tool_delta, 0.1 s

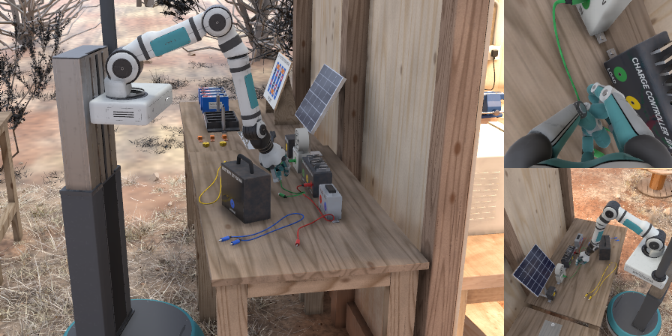R 114 850 2343, 44 80 41, 42 22 -88, 29, tips 0 32 90, 10 -3 149, 4 8 148, -16 22 108, 18 6 106. Base. Camera 897, 0 33 94, 100 1 0

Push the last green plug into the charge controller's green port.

R504502508501501502497t500496510i497503498m501498500r500500500l505502485
